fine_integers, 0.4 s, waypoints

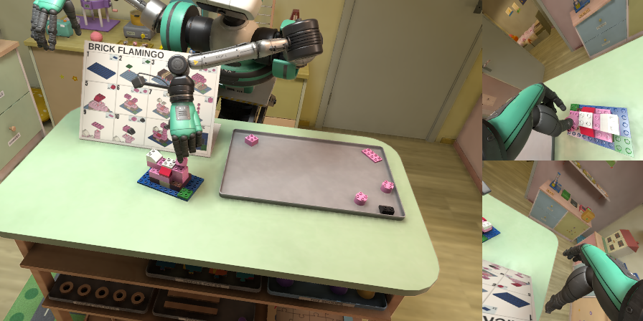R 497 -360 1107, 0 0 -100, 100 0 0, 96, tips 15 -12 123, 21 106 124, 4 106 125, -13 107 122, -28 104 102. L 622 31 910, -1 1 -100, -87 -49 0, 10, tips 18 -28 125, 16 -63 125, 6 -44 74, -10 -40 66, -21 -39 59. Base. Camera 1286 357 1499, -75 -18 -63, -29 95 7
49666,-35959,110714,22198,22187,9,9600,1497,-1203,12307,2111,10565,12424,396,10633,12532,-1253,10668,12163,-2813,10436,10223,62204,3097,91016,-27092,15881,142,998,1756,-2829,12528,1565,-6265,12507,605,-4388,7421,-979,-4023,6590,-2133,-3922,5931,0,0,0

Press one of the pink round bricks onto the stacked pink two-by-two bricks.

49694,-35968,110586,22215,22202,-25,9600,1492,-1200,12307,2112,10562,12425,393,10631,12533,-1256,10666,12164,-2814,10434,10224,62236,3150,91419,-27092,15870,138,1809,1551,-2325,12432,1509,-6972,12510,600,-4376,7418,-990,-4106,6607,-2060,-3868,5923,23,8,0
